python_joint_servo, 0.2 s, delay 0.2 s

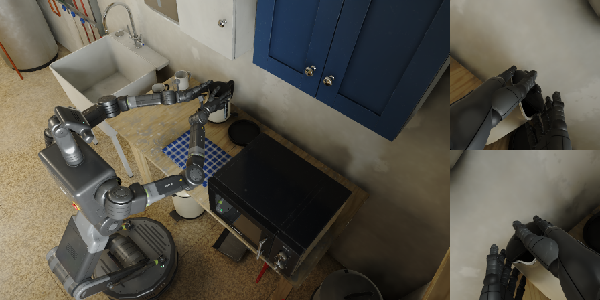R joints 69 12 -59 65 17 -31 131, 744 29 1066, 49 85 -18, 85 -52 -13, 49, tips 68 87 87, 34 146 93, 9 157 97, -23 148 93, -50 124 82. L joints 74 21 -70 68 25 -27 135, 740 11 1064, 46 -87 -19, -86 -49 13, 49, tips 69 -87 86, 34 -146 93, 6 -157 98, -24 -148 93, -49 -125 80. Torso joints 292. Camera -132 -910 2261, 44 42 -80, 68 -73 0
right.servo_j([1.207, 0.215, -1.033, 1.127, 0.303, -0.548, 2.287])
right.gripper.move(0.049)
right.move_thumb(0.068, 0.087, 0.087)
right.move_index(0.034, 0.146, 0.093)
right.move_middle(0.009, 0.157, 0.097)
right.move_ring(-0.023, 0.148, 0.093)
right.move_little(-0.050, 0.124, 0.082)
left.servo_j([1.295, 0.361, -1.216, 1.185, 0.437, -0.471, 2.350])
left.gripper.move(0.049)
left.move_thumb(0.069, -0.087, 0.086)
left.move_index(0.034, -0.146, 0.093)
left.move_middle(0.006, -0.157, 0.098)
left.move_ring(-0.024, -0.148, 0.093)
left.move_little(-0.049, -0.125, 0.080)
torso.move(0.292)

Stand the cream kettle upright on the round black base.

right.servo_j([1.192, 0.187, -1.030, 1.085, 0.285, -0.517, 2.285])
right.gripper.move(0.047)
right.move_thumb(0.069, 0.087, 0.087)
right.move_index(0.034, 0.147, 0.092)
right.move_middle(0.006, 0.154, 0.101)
right.move_ring(-0.023, 0.147, 0.094)
right.move_little(-0.050, 0.124, 0.081)
left.servo_j([1.278, 0.389, -1.226, 1.179, 0.471, -0.402, 2.323])
left.move_middle(0.006, -0.156, 0.099)
left.move_ring(-0.019, -0.139, 0.104)
left.move_little(-0.050, -0.125, 0.081)
